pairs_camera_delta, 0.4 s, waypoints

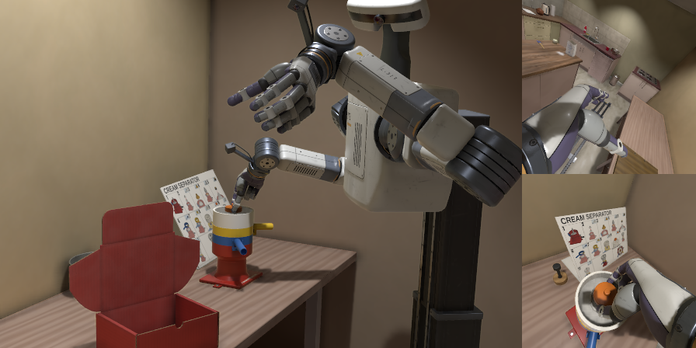R -81 95 2246, -39 91 15, -7 -19 98, 31, tips 15 14 124, 15 74 126, 6 45 62, -10 43 56, -22 42 51. L -22 -104 1115, -85 48 -20, -33 -19 92, 96, tips 15 12 123, 21 -106 124, 4 -106 125, -13 -107 122, -28 -104 102. Base. Camera 723, 3 -98 -18

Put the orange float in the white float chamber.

R: position x=+0 y=+19 z=+4 rotation rx=+0.0 ry=+0.1 rz=+0.3 grip=+2 thumb thumb_x=+0 thumb_y=-2 thumb_z=+0 index index_x=+0 index_y=+2 index_z=+0 middle middle_x=+0 middle_y=-1 middle_z=+1 ring ring_x=+0 ring_y=+0 ring_z=+0 little little_x=+0 little_y=+0 little_z=+0 | L: position x=+0 y=+0 z=+0 | base forward=+0 left=+0 turn_left=+0.0
